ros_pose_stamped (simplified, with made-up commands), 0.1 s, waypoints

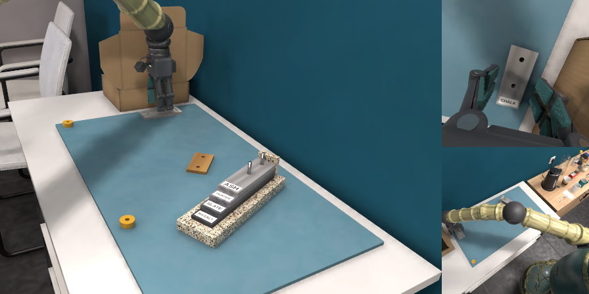R 979 -85 53, 1 -1 -100, 57 82 0, 67. Base. Camera -57 -766 515, 82 37 -45, 43 -90 5
pose: {position: {x: 0.9787, y: -0.0854, z: 0.0530}, orientation: {x: 0.300, y: 0.954, z: -0.003, w: 0.005}}
gripper: {position: 0.0666}
base: {forward: 0.0000, left: 0.0000, turn_left: 0.000}

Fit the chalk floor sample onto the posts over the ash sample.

pose: {position: {x: 0.9770, y: -0.0835, z: 0.0283}, orientation: {x: 0.300, y: 0.954, z: -0.004, w: 0.005}}
base: {forward: 0.0003, left: 0.0000, turn_left: 0.000}
